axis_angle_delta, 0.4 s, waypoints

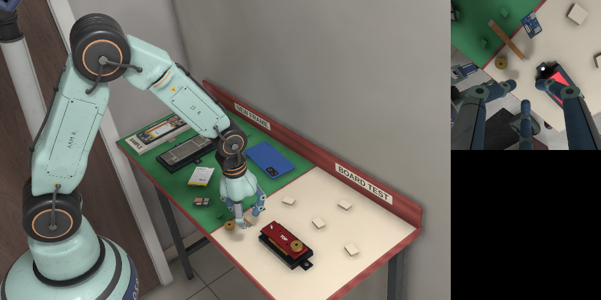R 376 88 80, 1 0 -100, 73 -68 1, 38, tips 0 -27 146, 23 13 147, -23 13 146. Base. Camera 400 -815 959, -3 81 -59, 98 -9 -18

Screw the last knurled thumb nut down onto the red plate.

position: -4.2 4.0 -2.6; rotation: 0.00 0.01 1.00 39.8; gripper: 3.8; thumb: 0.0 0.0 0.0; index: 0.1 0.0 0.0; middle: -0.1 0.1 0.0
base: 0.0 0.0 0.0
